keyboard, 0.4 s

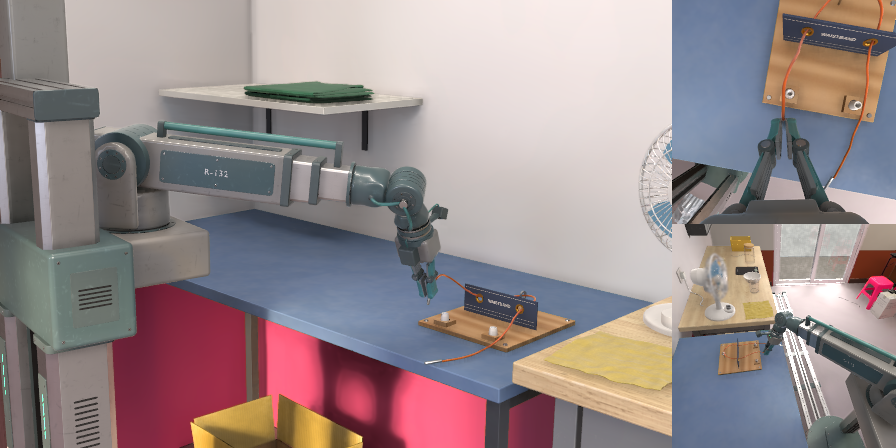R 181 527 1771, 23 91 34, 83 0 -56, 5. Base. Camera 622, 0 22 98, 100 0 0

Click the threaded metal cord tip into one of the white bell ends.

> d17 f9 w17 i11 e7 l9 x5
